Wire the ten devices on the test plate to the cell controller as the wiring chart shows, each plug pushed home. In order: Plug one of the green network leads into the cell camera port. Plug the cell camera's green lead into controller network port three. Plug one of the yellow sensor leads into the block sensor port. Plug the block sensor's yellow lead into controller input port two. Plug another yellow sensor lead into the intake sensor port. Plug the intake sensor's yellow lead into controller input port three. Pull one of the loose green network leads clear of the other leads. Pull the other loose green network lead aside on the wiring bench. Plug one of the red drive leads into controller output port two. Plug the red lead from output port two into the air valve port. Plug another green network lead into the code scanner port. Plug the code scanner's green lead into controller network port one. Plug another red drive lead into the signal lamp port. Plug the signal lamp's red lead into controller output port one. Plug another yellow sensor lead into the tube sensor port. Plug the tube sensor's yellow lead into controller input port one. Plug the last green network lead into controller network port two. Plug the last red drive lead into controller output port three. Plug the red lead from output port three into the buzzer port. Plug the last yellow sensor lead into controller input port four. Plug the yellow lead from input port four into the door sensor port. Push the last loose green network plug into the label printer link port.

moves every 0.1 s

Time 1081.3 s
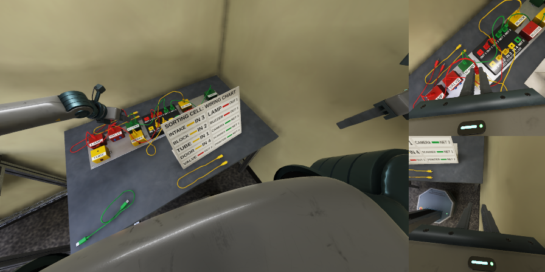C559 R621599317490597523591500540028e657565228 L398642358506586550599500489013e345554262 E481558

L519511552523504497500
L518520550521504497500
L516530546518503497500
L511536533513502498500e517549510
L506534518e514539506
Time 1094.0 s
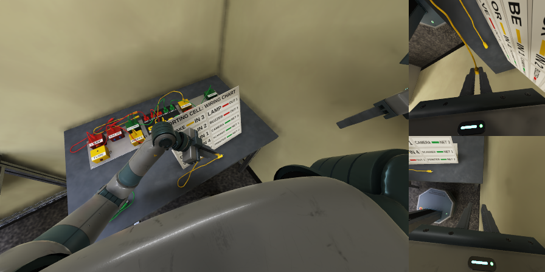C559 R620599317490597523591500540028e656565229 L508643306565576505493499600013e409641260 E481558

L445479484499519516500
L443485484500519516500e463462532
L441490485501519517500e453454529
L441493486502519516500e446445527
L440495489502518516500e445440523
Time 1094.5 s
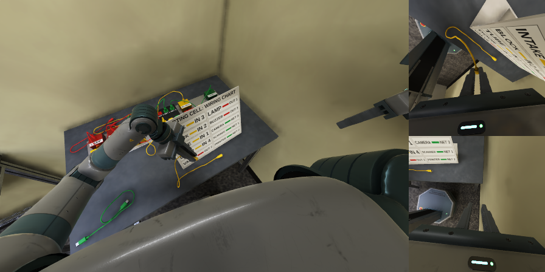C559 R620599317490597523591500540028e656565229 L484638300545589492520499598013e391624273 E481558

L439496491503518516500e446438518
L439496494504518516500e449437514
L439497497505518515500e455440508
L439498500505518515500e459443503
L439498502506518514500e463448497
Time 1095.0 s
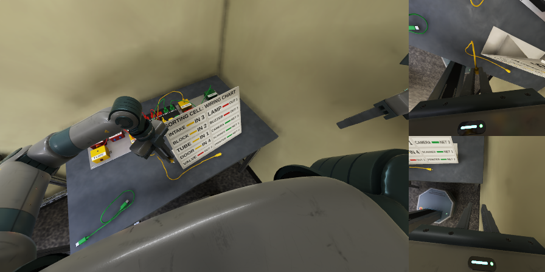C559 R621599317490597523591500540028e656565228 L459637299521597490545500589013e370599278 E481558

L439499505507517514500e468458492
L440500507508517514500e473471487
L441501509509517513500e477484481
L441501512510518513500
L441501513511518512500
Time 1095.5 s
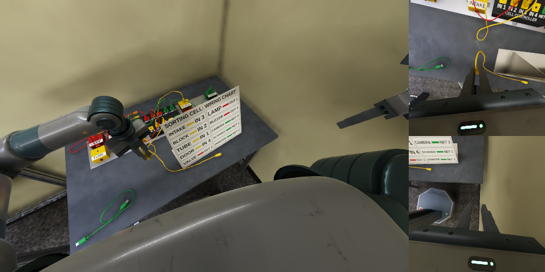C559 R621599317490597523591500540028e657565228 L433637303501600500567500574013e358586271 E481558

L442502514512518512500
L442502513512517511500
L442502514513517511500
L442501514513517510500
L442502514514518509500
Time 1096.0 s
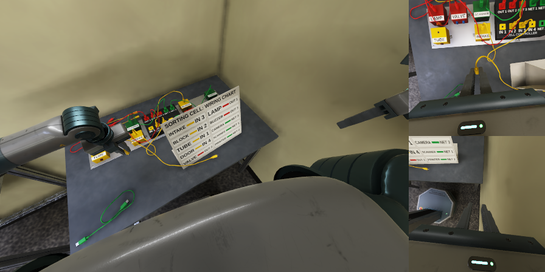C559 R621599317490597523591500540028e657565228 L409638309487597519584500555013e346580255 E481558

L442502514514518508500
L441502514515518507500e475482435
L441502514515518507500e478481433
L441502513516517506500e482480431
L440504514516516505500
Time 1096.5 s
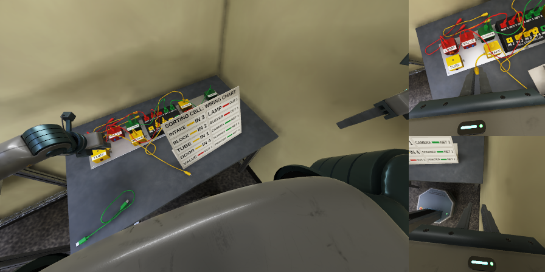C559 R621599317490597523591500540028e657565229 L384640316486589542595500531013e336573229 E481558

L438506515517515504500
L437511516517511504500
L437516515517507504500
L443528514514503503500
L452537511511502502500
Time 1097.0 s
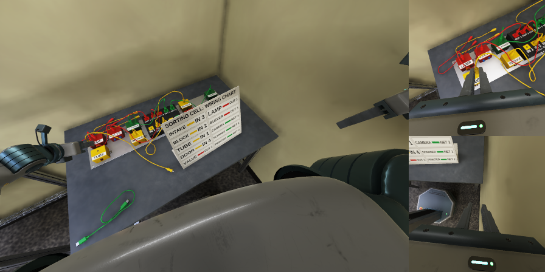C559 R621599318490597523591500540028e657565229 L359647323488577563598500518013e334569208 E481558

L468539507
L483533503
L494521501
hold
hold
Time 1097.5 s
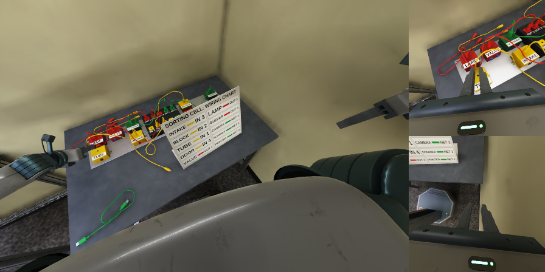C559 R621599317490597523591500540028e657565229 L352658324488574566598500517013e335573207 E481558

L501500499
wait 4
L501499500
hold
hold
hold
L500500499
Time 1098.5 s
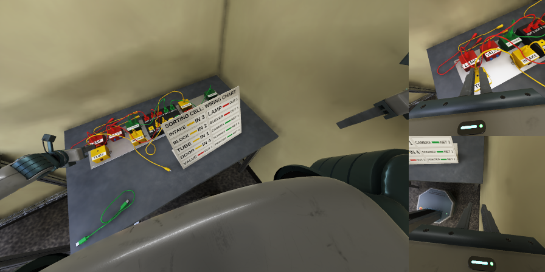C559 R621599317490597523591500540028e657565229 L352658325488575566598500518013e335574207 E481558

L499506499501500500500
L498512499502500500500
L498515499
L499515499
L499513499
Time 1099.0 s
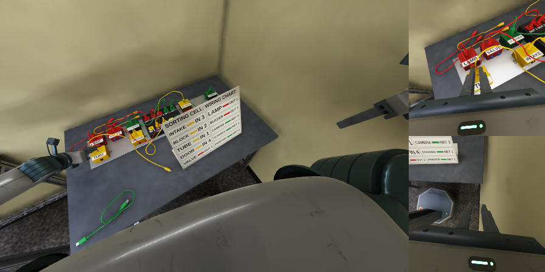C559 R621599317490597523591500540028e657565229 L352664325488573567598500518013e336576207 E481558

L500512499
L500510499
L500510499
L500510499
L500510499
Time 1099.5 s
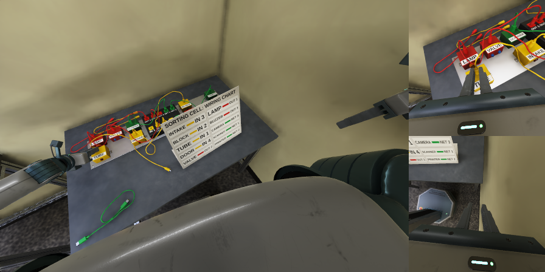C559 R621599318490597523591500540028e656565229 L351666325488573568598500518013e336578208 E481558

L500510499
L500511499
hold
L500508499
hold
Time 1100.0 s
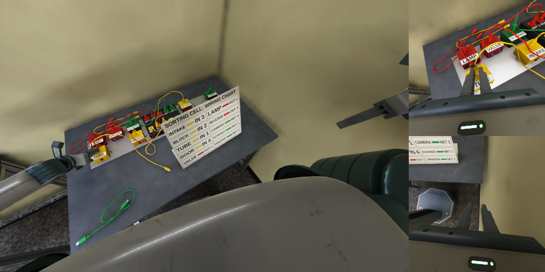C558 R621599318490597523591500540028e656565229 L351668325488572568598500518013e336579208 E481558

hold
hold
L500501499
L500496499
L500495499
hold
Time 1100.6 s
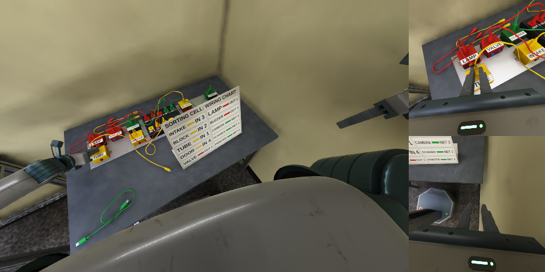C559 R621599317490597523591500540028e657565229 L352667324488574566598500518013e337578207 E481558

hold
hold
L501496499
L500497499501500500515
hold
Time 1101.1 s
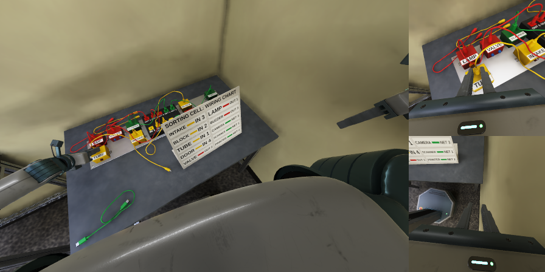C559 R621598317490597523591500540028e657565229 L352667325488573567598500518028e336578208 E481558

hold
L501501499
L501499499
L502488494
L503473487500499501500
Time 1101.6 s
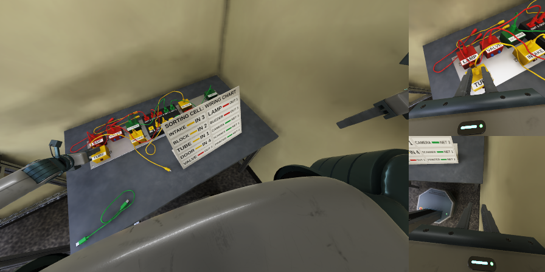C559 R621599317490597523591500540028e657565229 L352665324488573567598500518028e336578207 E481558

L508459480499498500500
L515451475496496499500
L525455476491493498500
L534463479487490497500
L541474483484487496500e498501529
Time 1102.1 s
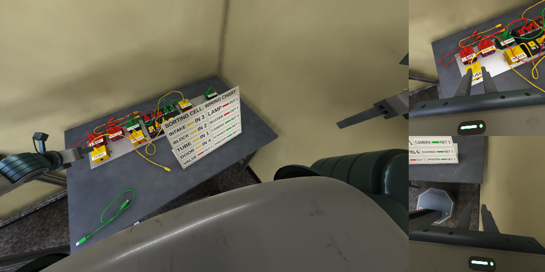C559 R621599318490597523591500540028e657565229 L361647315484580558596500527028e335570203 E481558

L545482485483486494500
L547489487483486494500
L549494488483486493500
L550497490483486493500
L551499491483486492500
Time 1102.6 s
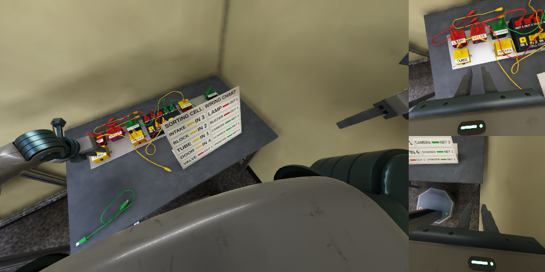C559 R621599317490597523591500540028e657565229 L381643310483593534589499546028e336575222 E481558

L551501493483486491500
L551503493484486491500e517517557
L551503494485486490500e518515552
L551503494485486490500
L550503493486486489500
